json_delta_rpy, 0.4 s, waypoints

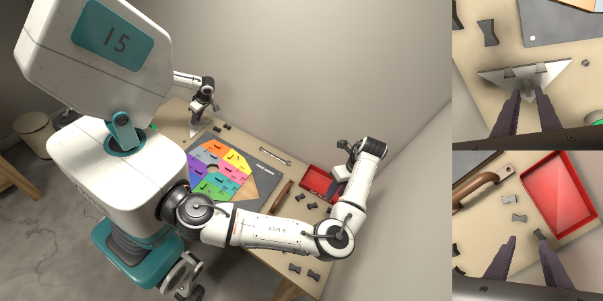R 486 -519 138, 0 0 -100, 75 -66 0, 44. L 551 206 45, -1 31 -95, -100 -1 0, 28. Base. Camera -118 -414 882, 55 34 -76, 58 -81 5

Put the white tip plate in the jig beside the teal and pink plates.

{"right": {"position": {"x": -0.1, "y": 0.0, "z": 0.0}}, "left": {"position": {"x": 0.2, "y": 0.2, "z": -17.5}, "rotation": {"roll": -0.1, "pitch": -0.1, "yaw": -0.1}}}
